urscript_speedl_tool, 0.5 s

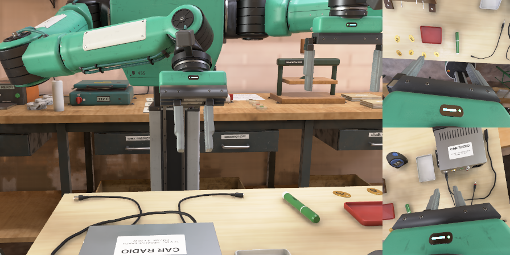R 6 166 618, 4 86 -50, -100 0 -8, 34. L 279 82 728, 0 100 0, -100 0 5, 110. Camera 331, 0 22 98, 100 0 0

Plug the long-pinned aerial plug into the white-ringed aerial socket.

halt
